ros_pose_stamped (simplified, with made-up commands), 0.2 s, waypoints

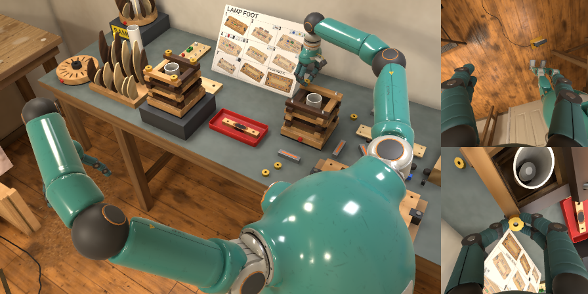R 558 -437 184, -1 0 -100, 3 100 0, 15, tips 0 -16 145, 12 16 146, -12 16 146. L 401 457 359, 0 -1 -100, 0 -100 1, 126, tips 0 75 145, 12 -74 147, -12 -74 147. Base. Camera -316 449 1112, 60 -34 -73, -53 -84 -5
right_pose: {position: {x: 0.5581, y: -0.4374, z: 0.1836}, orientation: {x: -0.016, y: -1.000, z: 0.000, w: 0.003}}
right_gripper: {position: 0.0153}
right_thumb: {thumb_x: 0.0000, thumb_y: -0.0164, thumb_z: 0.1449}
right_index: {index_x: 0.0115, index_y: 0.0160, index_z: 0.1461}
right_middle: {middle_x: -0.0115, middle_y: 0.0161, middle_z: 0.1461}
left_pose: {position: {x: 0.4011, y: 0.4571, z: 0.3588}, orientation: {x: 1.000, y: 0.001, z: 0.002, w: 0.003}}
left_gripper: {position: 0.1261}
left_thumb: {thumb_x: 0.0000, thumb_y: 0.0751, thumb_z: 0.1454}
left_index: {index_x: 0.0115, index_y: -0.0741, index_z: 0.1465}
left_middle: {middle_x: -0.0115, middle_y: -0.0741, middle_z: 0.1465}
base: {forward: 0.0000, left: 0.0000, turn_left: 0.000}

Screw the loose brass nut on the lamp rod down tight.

right_pose: {position: {x: 0.5574, y: -0.4366, z: 0.1846}, orientation: {x: -0.259, y: -0.966, z: 0.004, w: 0.003}}
right_gripper: {position: 0.0003}
right_thumb: {thumb_x: 0.0000, thumb_y: 0.0016, thumb_z: 0.1366}
right_index: {index_x: 0.0115, index_y: 0.0034, index_z: 0.1414}
right_middle: {middle_x: -0.0115, middle_y: 0.0015, middle_z: 0.1403}
left_pose: {position: {x: 0.4009, y: 0.4574, z: 0.3583}, orientation: {x: 1.000, y: 0.001, z: 0.002, w: 0.003}}
base: {forward: -0.0001, left: 0.0001, turn_left: 0.000}
